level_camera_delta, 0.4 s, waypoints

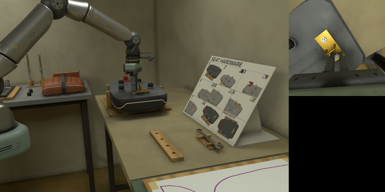R -58 287 1290, -1 100 0, -27 -1 -96, 12. Base. Camera 418, -1 25 97, 100 4 0

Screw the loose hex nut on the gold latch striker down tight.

R500500500500509499515 B500500500
